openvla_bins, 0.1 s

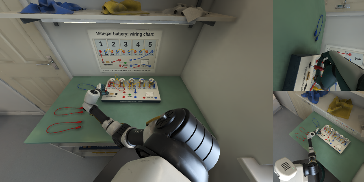R -250 1 781, 54 3 84, -72 -50 48, 1, tips 18 35 106, 22 56 108, 7 45 63, -10 43 56, -22 42 51. Base. Head -50 45. Camera 1483, 1 -70 -72

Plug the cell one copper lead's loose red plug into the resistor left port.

128 128 128 128 128 128 0 128 128 128 128 128 128 128 128 128 128 128 128 128 128 128 128 128 128 128 128
